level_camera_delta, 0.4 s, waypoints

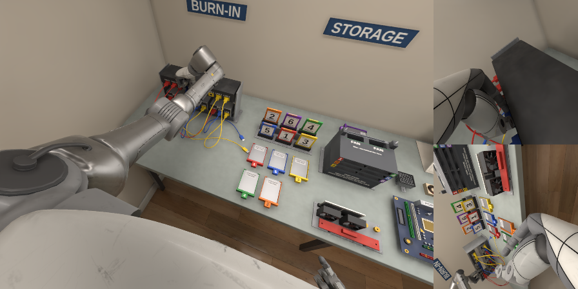R 275 548 10, -43 -32 85, 22 87 44, 9, tips 16 33 135, 16 68 135, 7 47 80, -11 44 71. L -151 587 760, -3 100 5, 92 5 -40, 2, tips 17 -38 134, 17 -64 135, 7 -49 68, -11 -46 60. Base. Head 22 55. Camera 747, 0 82 58, 100 0 0

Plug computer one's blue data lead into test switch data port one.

R500500501500500500499t500500499i500500500m500500500r500500500 L503500503501501500498t502480492i503519492m500500500r500500500 B500500500
